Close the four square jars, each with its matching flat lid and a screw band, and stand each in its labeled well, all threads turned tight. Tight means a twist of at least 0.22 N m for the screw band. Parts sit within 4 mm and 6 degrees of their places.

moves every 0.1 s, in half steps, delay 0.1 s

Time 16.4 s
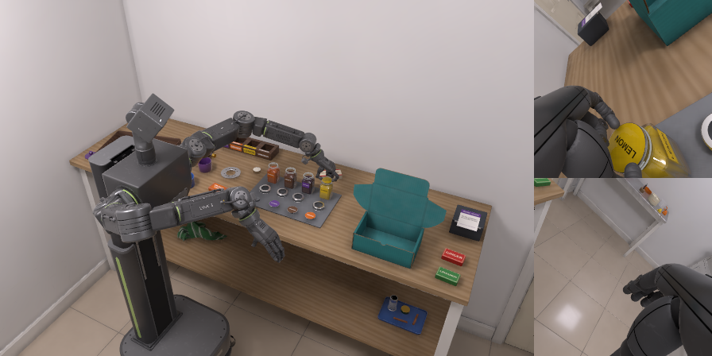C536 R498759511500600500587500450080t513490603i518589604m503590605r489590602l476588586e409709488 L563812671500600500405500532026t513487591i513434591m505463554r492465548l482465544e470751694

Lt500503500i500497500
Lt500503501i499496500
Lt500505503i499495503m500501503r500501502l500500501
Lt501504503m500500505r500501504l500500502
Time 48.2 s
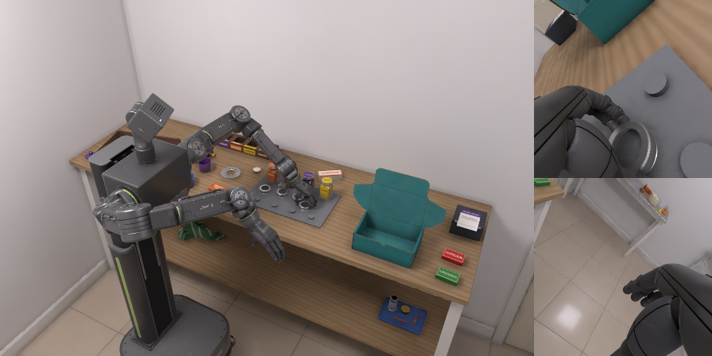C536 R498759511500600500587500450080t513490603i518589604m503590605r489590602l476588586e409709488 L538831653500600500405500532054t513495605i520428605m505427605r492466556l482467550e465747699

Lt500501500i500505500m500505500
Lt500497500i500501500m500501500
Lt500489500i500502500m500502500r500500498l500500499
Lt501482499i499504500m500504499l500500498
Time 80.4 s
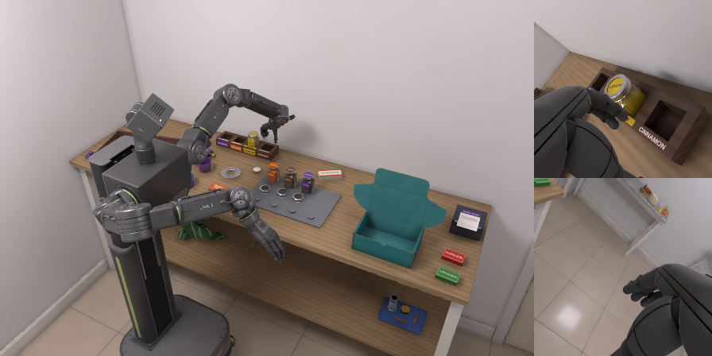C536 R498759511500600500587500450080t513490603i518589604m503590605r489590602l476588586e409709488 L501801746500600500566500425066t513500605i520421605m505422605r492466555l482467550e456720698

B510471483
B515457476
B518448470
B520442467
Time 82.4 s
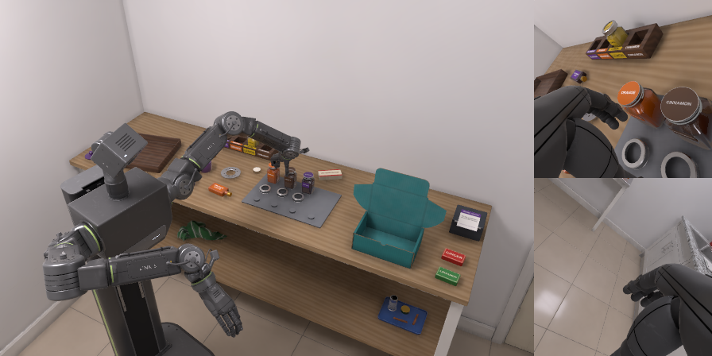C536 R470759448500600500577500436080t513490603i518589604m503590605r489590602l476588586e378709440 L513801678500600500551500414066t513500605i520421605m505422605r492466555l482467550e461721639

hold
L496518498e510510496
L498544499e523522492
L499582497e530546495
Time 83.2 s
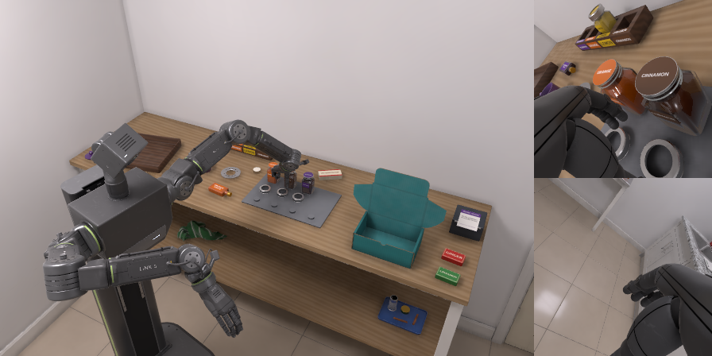C536 R470759447500600500577500436080t513490603i518589604m503590605r489590602l476588586e378709440 L514818678500600500552500414066t513500605i520421605m505422605r492466555l482467550e466729638

L496532498
hold
hold
hold
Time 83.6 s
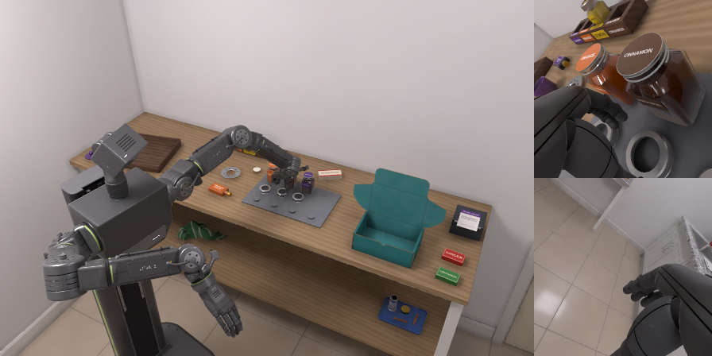C536 R470759447500600500577500436080t513490603i518589604m503590605r489590602l476588586e378709440 L513824677500600500552500415066t513500605i520421605m505422605r492466555l482467550e467735639

hold
L500514500
L502528501
L502536501
L499536502
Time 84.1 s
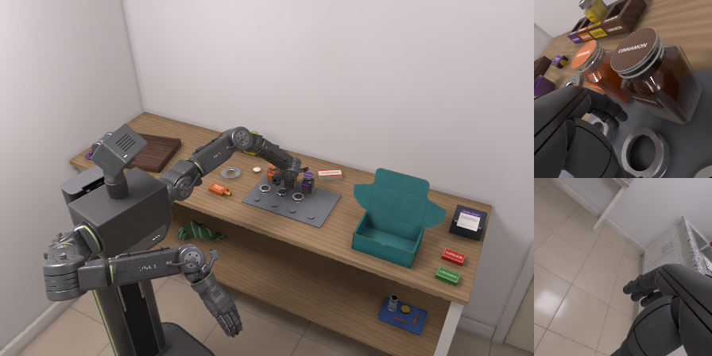C536 R470759447500600500577500436080t513490603i518589604m503590605r489590602l476588586e378709440 L514826677500600500552500415066t513500605i520421605m505422605r492466555l482467550e468736639

L497526501
L496518500t500498500i500503500m500503500
Lt500496500i500505500m500505500
L496504498i500505500m500505500
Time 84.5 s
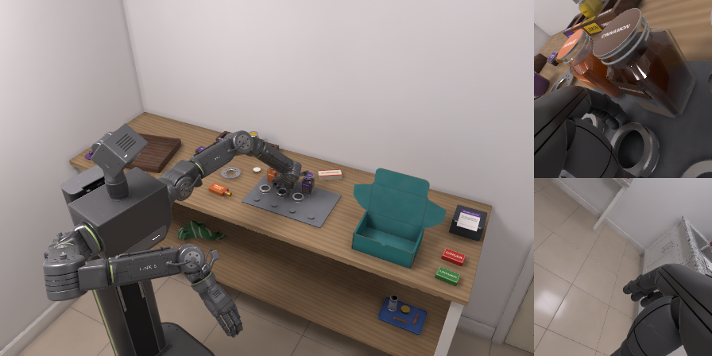C536 R470759447500600500577500436080t513490603i518589604m503590605r489590602l476588586e378709440 L514831678500600500552500415063t513499605i520423605m505423605r492466555l482467550e468741639

Lt500496500i500505500m500505500
L498500499t500496500i500505500m500505500
Li500505500m500505500
Lt500496500i500505500m500505500
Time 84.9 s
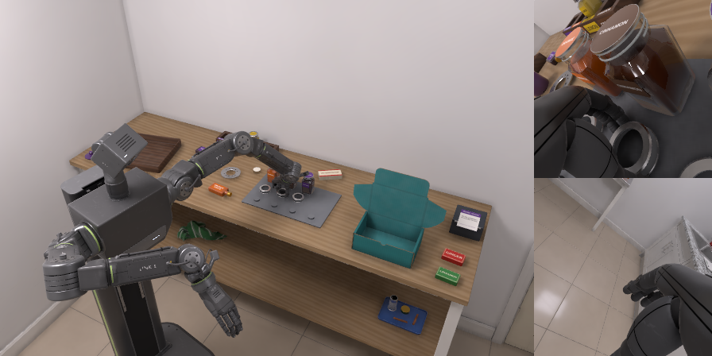C536 R470759447500600500577500436080t513490603i518589604m503590605r489590602l476588586e378709440 L514831677500600500552500415052t513494605i520430605m505430605r492466555l482467550e469741639

Lt499500500i500505500m500505500
Lt500498500i500501500m500501500
Lt500491500i500502500m500503499r500500499l501500499
Lt501484499i499504500m500505499r500500497l501500498
L496494500t501484498i499506499m500506498
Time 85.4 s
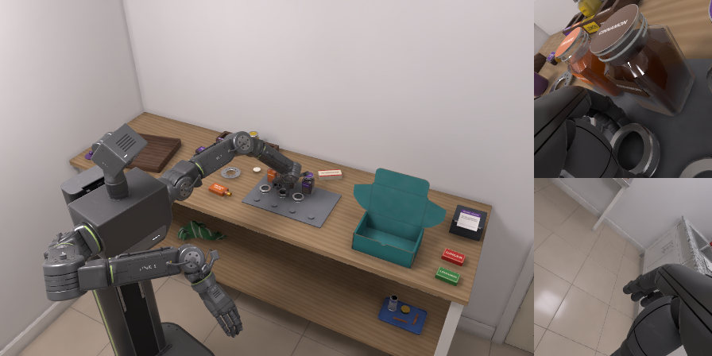C536 R470759447500600500577500436080t513490603i518589604m503590605r489590602l476588586e378709440 L514831677500600500552500415049t513494605i520432605m505432605r492466555l482467550e469742638

L496478500t501484498i499509499m500508498r500500498l501500498
L496454500m500509498r500500498l500500498
L498420499r500500498
L497390501r500500498l500500498
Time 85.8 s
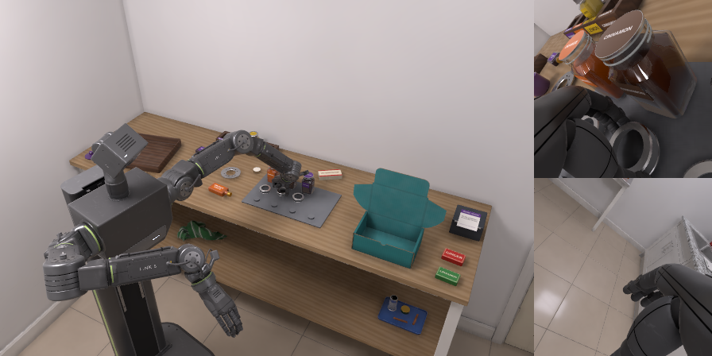C536 R470759447500600500577500436080t513490603i518589604m503590605r489590602l476588586e378709440 L514829678500600500552500415047t513492604i520432605m505432605r492466552l483467547e468739639

L500368504500504500500
L502360510500508500500r500500498l500499498
L514376528500528500500e477426493
L524404545500548500500e480446496
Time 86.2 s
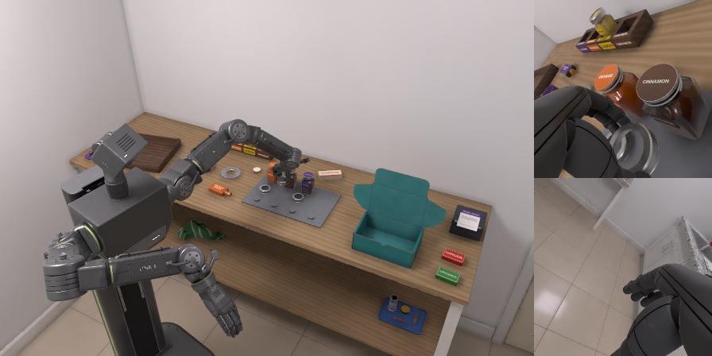C536 R470759447500600500577500436080t513490603i518589604m503590605r489590602l476588586e378709440 L514811678500600500551500414047t513492604i520432605m505433605r492466550l482467545e465726638

L534444558500566500500r500499498l500499499
L536478563500574500500
L533500560500570500500
L528510553500558500500
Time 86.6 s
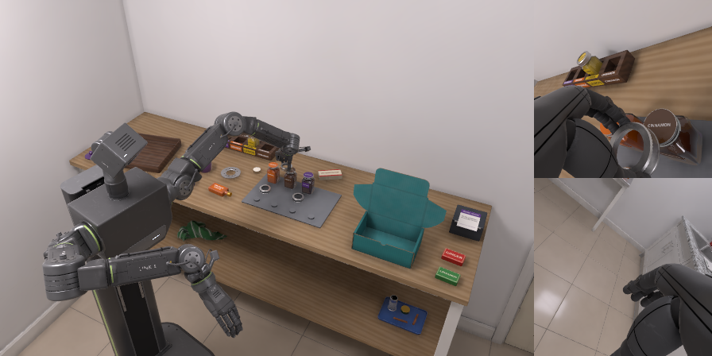C536 R470759447500600500577500436080t513490603i518589604m503590605r489590602l476588586e378709440 L519800686500600500524500403047t513492604i520432605m505433605r492465548l482465544e462720638

L519508536503538499500r499499499l500500499
L509504521503520499500
hold
L499500502
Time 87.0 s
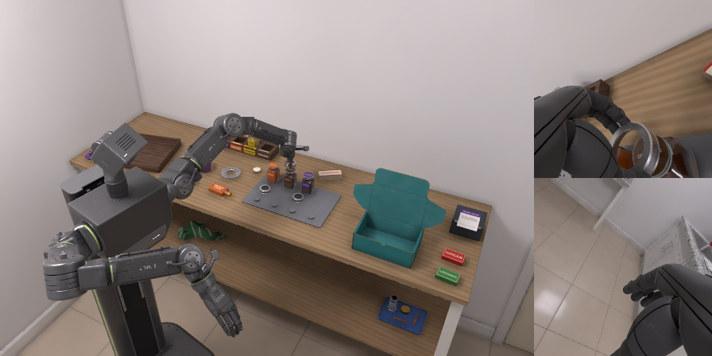C536 R470759448500600500577500436080t513490603i518589604m503590605r489590602l476588586e378709440 L523801692500600500499500400047t513492604i520432605m505433605r491464547l482465543e461723640

hold
hold
L497516501
L497532501
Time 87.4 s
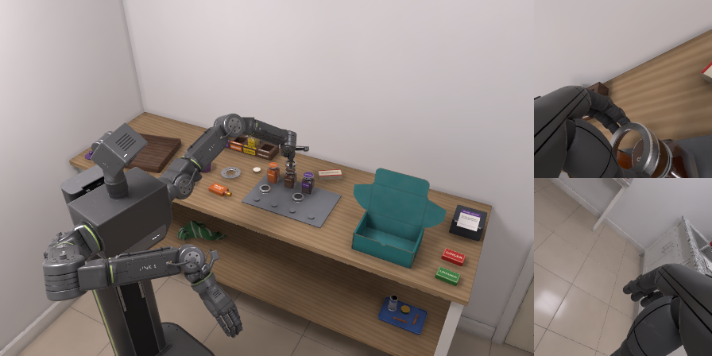C536 R470759447500600500577500436080t513490603i518589604m503590605r489590602l476588586e378709440 L524801693500600500498500400047t513492604i520432605m505433605r491464547l482465542e461723640

L496542500
L496540500
L496530498
L497520501
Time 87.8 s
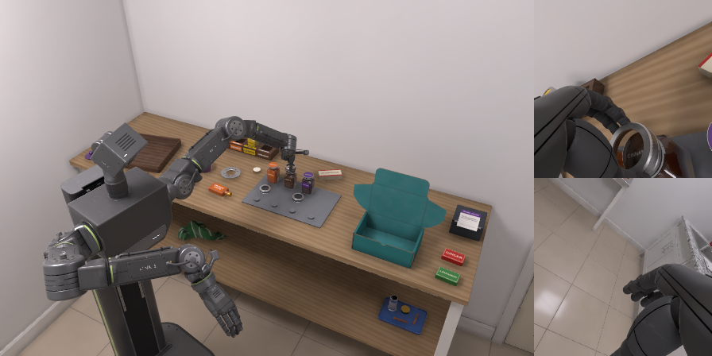C536 R470759447500600500577500436080t513490603i518589604m503590605r489590602l476588586e378709440 L524807693500600500498500400047t513492604i520432605m505433605r491464547l482465542e462726640

L498514499
L498510499500502500500
L496506498500516500500
L497502501500536500500
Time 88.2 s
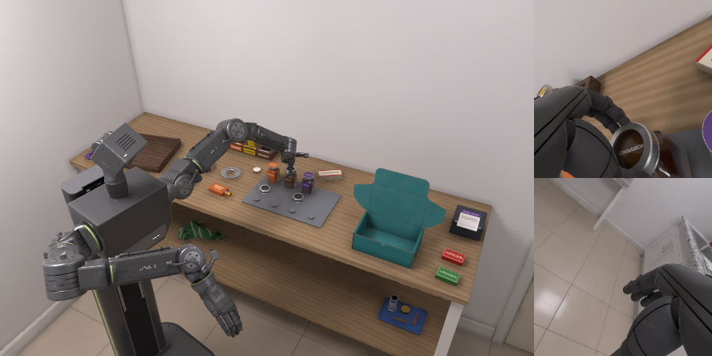C536 R470759447500600500577500436080t513490603i518589604m503590605r489590602l476588586e378709440 L524810693500600500498500400047t513492604i520432605m505433605r491464547l482465542e463728640

L497502501498562499500
L498502499498586499500
L498502499498600499500
L498502499500608500500
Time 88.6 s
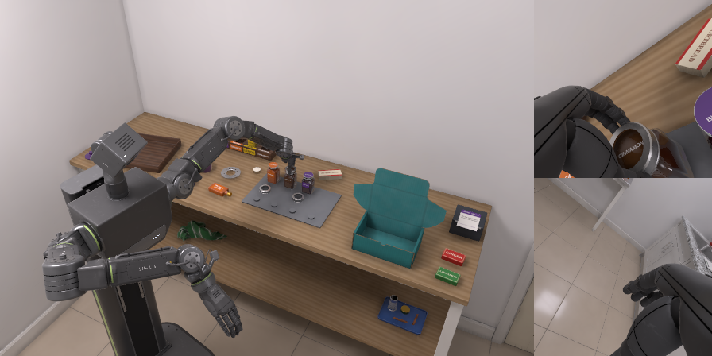C536 R469759447500600500577500436080t513490603i518589604m503590605r489590602l476588586e378709440 L524810693500600500472500404047t513492604i520433605m505433605r491464547l482465542e460725641

L497500501500608500500
L497502501501606498500
L497502501501596498500e417584558
L496504498501584498500
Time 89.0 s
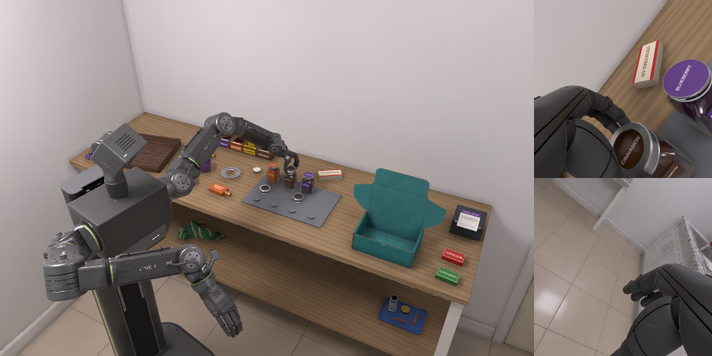C536 R470759447500600500577500436080t513490603i518589604m503590605r489590602l476588586e378709440 L524810693499600499425499434047t514492604i520433605m505433605r491464547l482465542e449727649

L497502497500560500500
Lt499484499m500507499
hold
L499502497
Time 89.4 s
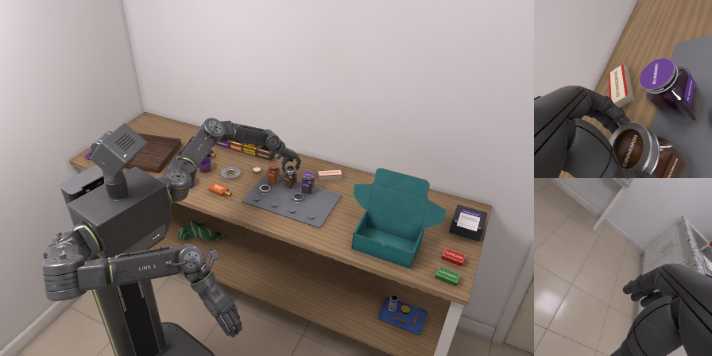C536 R469759447500600500577500436080t513490603i518589604m503590605r489590602l476588586e378709440 L524810693500600500406500466047t513492604i520433605m505433605r491464547l482465542e441738654

hold
hold
L498486499
L498466499
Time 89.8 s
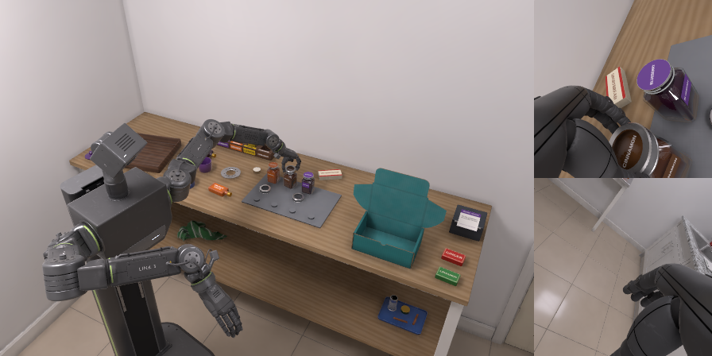C536 R469759447500600500577500436080t513490603i518589604m503590605r489590602l476588586e378709440 L524810693500600500405500468047t512493605i520433605m505433605r491464547l482465542e441739654

L496438500500498500500
L491410505500496500500
L488390508501494498500
L483378515
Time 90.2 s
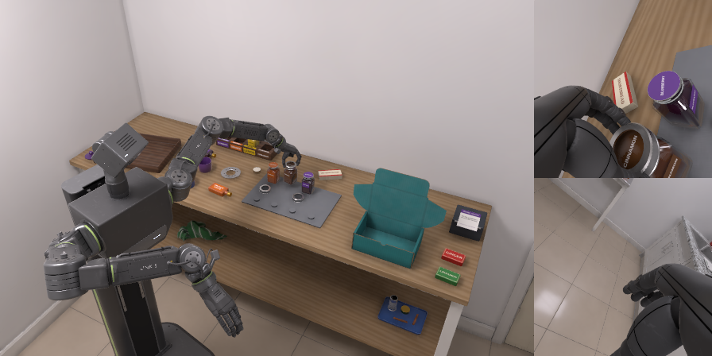C536 R470759448500600500577500436080t513490603i518589604m503590605r489590602l476588586e378709440 L524802693500600499406499467047t512492605i520433605m505433605r491464547l482465542e439735654

L476382527500494500500
L468392539500494500500
L464418545t502484498m500508498
L464446545
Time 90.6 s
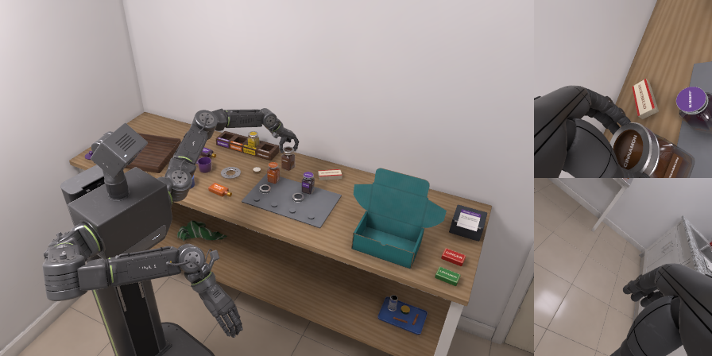C536 R470759447500600500577500436080t513490603i518589604m503590605r489590602l476588586e378709440 L521785698500600500407500464047t512492605i520433605m505433605r491464547l482465542e435729654

L472470531
hold
L493494506
hold
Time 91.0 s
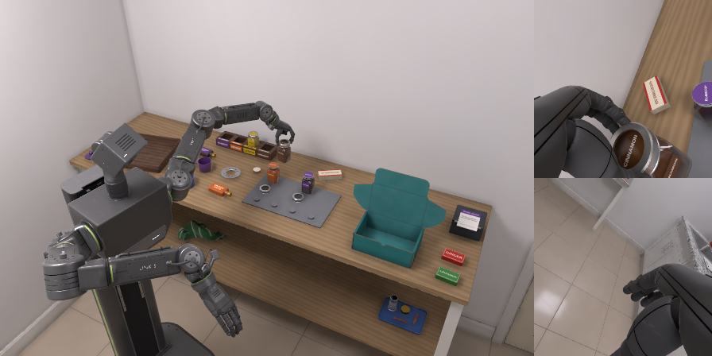C536 R470759448500600500577500436080t513490603i518589604m503590605r489590602l476588586e378709440 L517780703500600500407500463047t513492605i520433605m505433605r491464547l482465542e433729654

hold
hold
hold
hold
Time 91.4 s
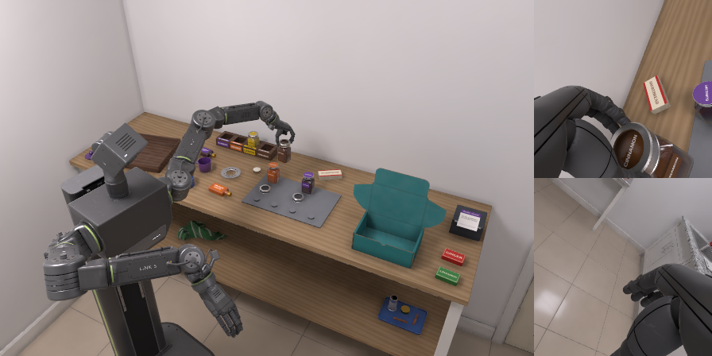C536 R470759447500600500577500436080t513490603i518589604m503590605r489590602l476588586e378709440 L517780703500600500407500463047t513492605i520433605m505433605r491464547l482465542e433729654

B500501501
B497507505
B492518513
B486532522
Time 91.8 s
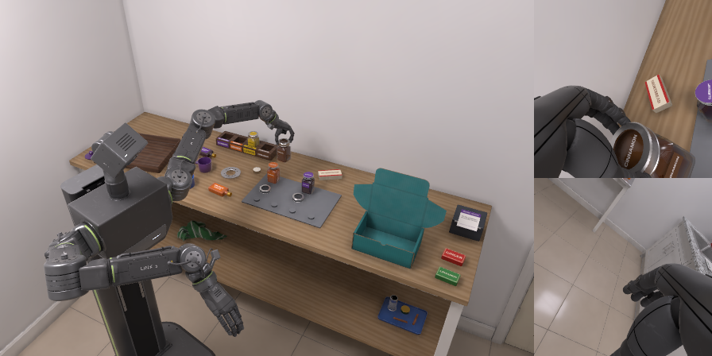C536 R471759449500600500577500436080t513490603i518589604m503590605r489590602l476588586e379709441 L516779705500600500407500462047t513492605i520433605m505433605r491464547l482465542e433729656

B481542530
B478549535
L499504508 B477550537
B478547535
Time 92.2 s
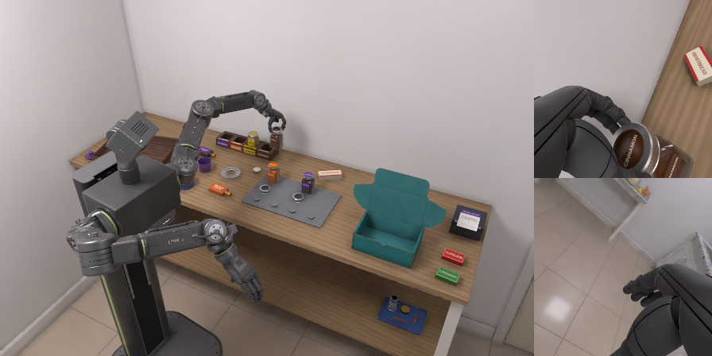C536 R485759479500600500583500443080t513490603i518589604m503590605r489590602l476588586e392709459 L507780737500600500411500454047t513492605i520433605m505433605r491464547l482465542e429729677

B481540529
B487530521
B493517512
hold
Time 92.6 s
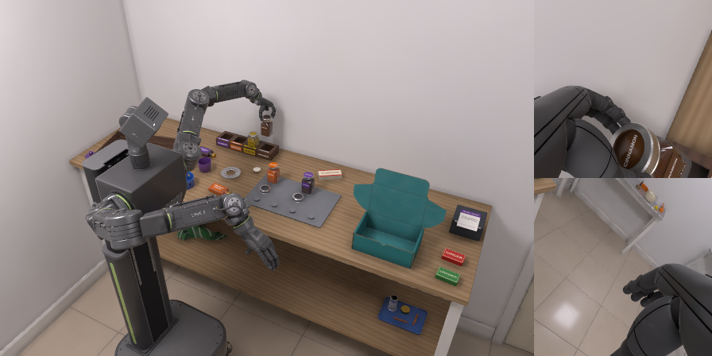C536 R494759504500600500587500450080t513490603i518589604m503590605r489590602l476588586e405709479 L497781764500600499415500448047t513492605i520433605m505433605r491464547l482465542e422728700

R499502491
hold
hold
hold
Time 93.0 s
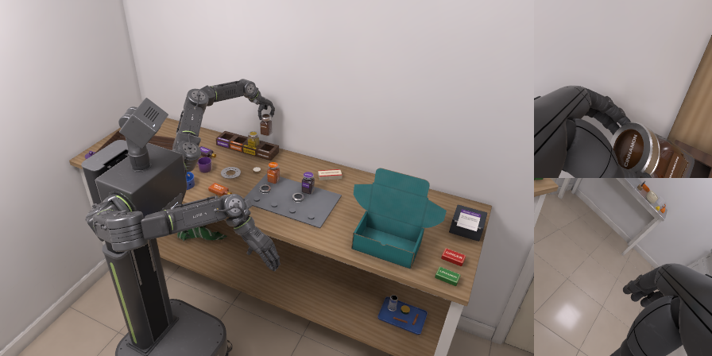C536 R494759503500600500587500450080t513490603i518589604m503590605r489590602l476588586e406709481 L496779763500600500415500447047t513492605i520433605m505433605r491464547l482465542e422728701

hold
hold
hold
hold
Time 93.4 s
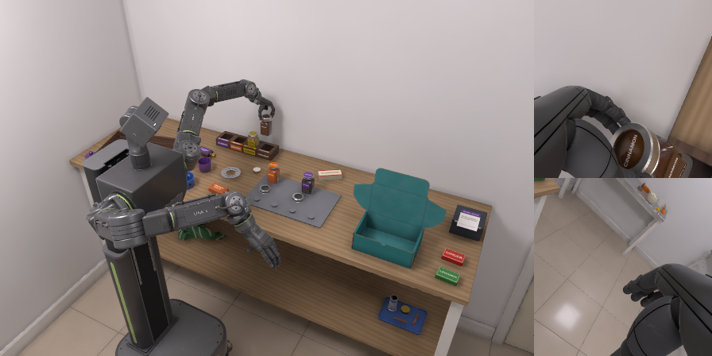C536 R495759505500600500587500450080t513490603i518589604m503590605r489590602l476588586e406709481 L497780764500600500415500447047t513492605i520433605m505433605r491464547l482465542e422729702

hold
hold
hold
hold
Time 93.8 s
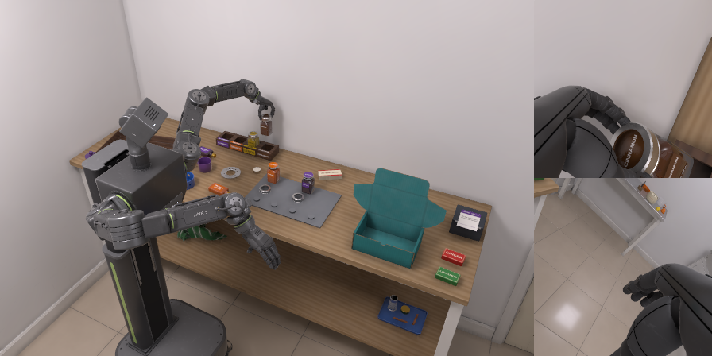C536 R495759504500600500587500450080t513490603i518589604m503590605r489590602l476588586e406709481 L497780764500600500415500447047t513492605i520433605m505433605r491464547l482465542e422729702

hold
L496496498
L496510498
L498530499
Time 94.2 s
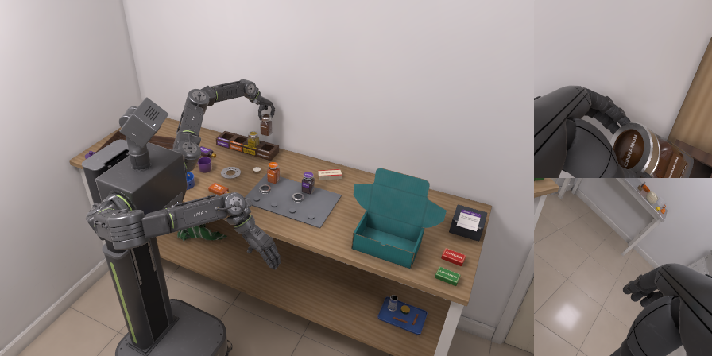C536 R495759504500600500587500450080t513490603i518589604m503590605r489590602l476588586e406709481 L496780764500600500415500447047t513492605i520433605m505433605r491464547l482465542e422729702

L498556499
L500574500
L498576499
L498564499
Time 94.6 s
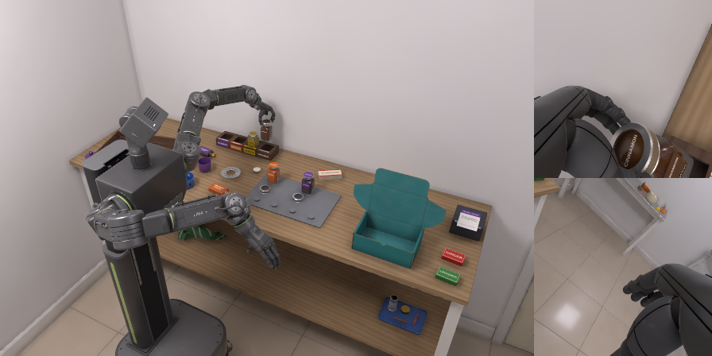C536 R495759504500600500587500450080t513490603i518589604m503590605r489590602l476588586e406709481 L497789764500600500415500447047t513492605i520433605m505433605r491464547l482465542e423732702

L499542497
hold
hold
hold
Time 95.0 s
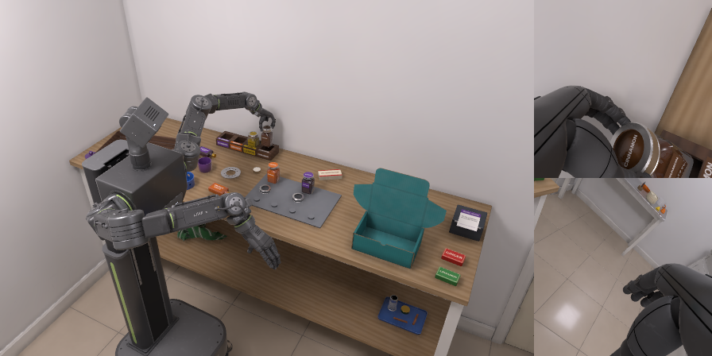C536 R495759504500600500587500450080t513490603i518589604m503590605r489590602l476588586e406709481 L497796764500600500415500447047t513492605i520433605m505433605r491464547l482465542e424736703

hold
L495504496
L495510496500502500500
L495514496
L495512496
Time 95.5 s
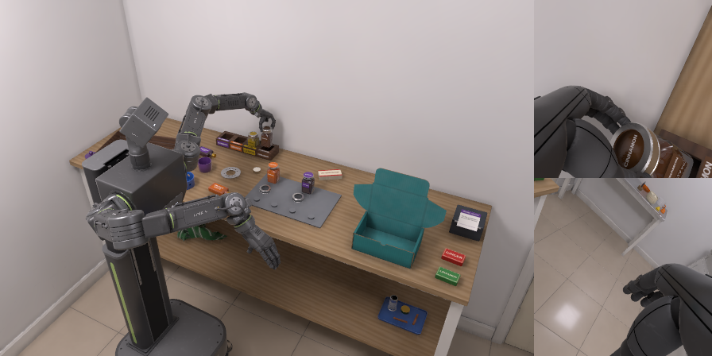C536 R495759504500600500587500450080t513490603i518589604m503590605r489590602l476588586e406709481 L497797764500600500415500447047t513492605i520433605m505433605r491464547l482465542e424737703

L497514497
L497518497
L497524497
L496530498
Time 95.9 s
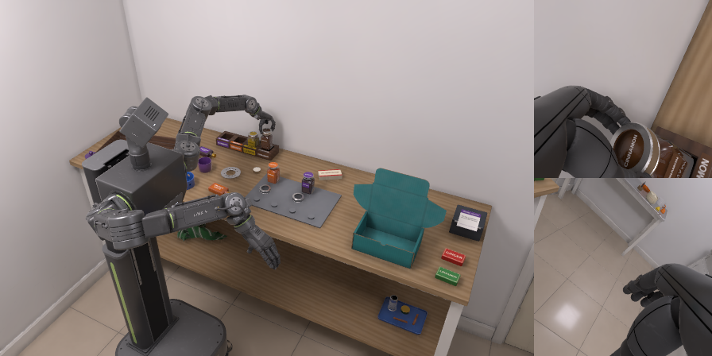C536 R495759504500600500587500450080t513490603i518589604m503590605r489590602l476588586e406709481 L497800763500600500415500448047t513492605i520433605m505433605r491464547l482465542e424738703

L496534498
L496534498
L496528498
L496520498
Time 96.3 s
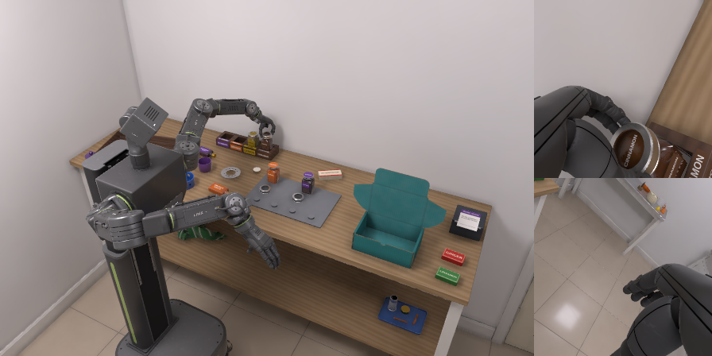C536 R495759504500600500587500450080t513490603i518589604m503590605r489590602l476588586e406709481 L497806763500600500415500448047t513492605i520432605m505433605r491464547l482465542e424741703

L496512498
hold
hold
hold
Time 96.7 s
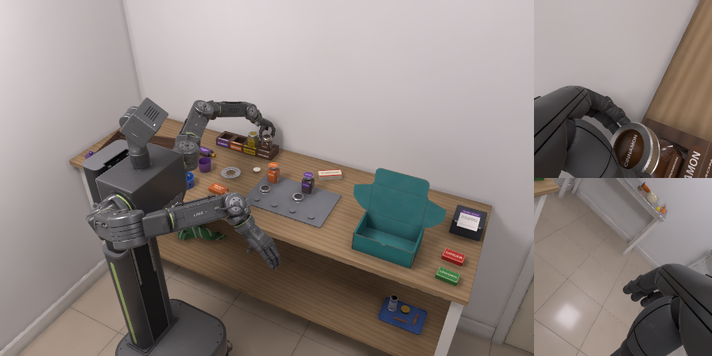C536 R495759504500600500587500450080t513490603i518589604m503590605r489590602l476588586e406709481 L497809763500600500415500448047t513492605i520432605m505433605r491464547l482465542e425743703

L496498498500522500500t500481498i500510499m499509499
L496498498500544500500t501477497i499512498m499511498
L498498499500564500500
L498500499500572500500t500483498i499509499m500509498
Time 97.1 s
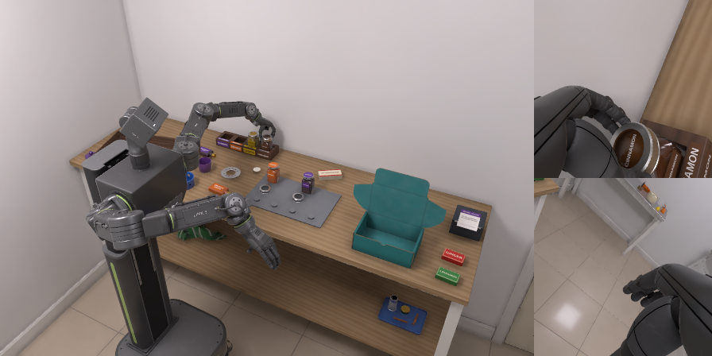C536 R495759504500600500587500450080t513490603i518589604m503590605r489590602l476588586e406709481 L497809763500600500409500459046t513492605i520432605m505433605r491464547l482465542e425746704

Lt500494500i500503500m500503500
L497500497501524498500t499501500i500499500m500499500
L494500498501492498500t499501500i500499500m500498500
L494500498500468500500t499501500i500498500m500498500
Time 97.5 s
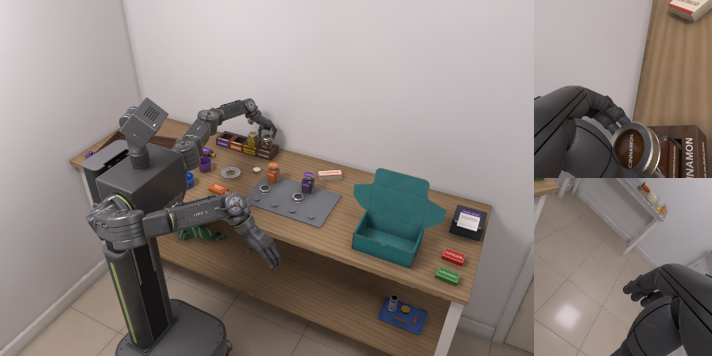C536 R495759504500600500587500450080t513490603i518589604m503590605r489590602l476588586e406709481 L497809763500600500401500483049t514493605i520432605m505433606r491464547l482465542e431753703

Re500500500 L496498500500436500500t500502500i500498500m500497500e460438507
L496496498500408500500t500505500i500494500m500494500r500501501l500500501
L496496498501390498500t500503500r500502503
L496496494501384498500t499501500i500497500r500501505l500501503e562368476
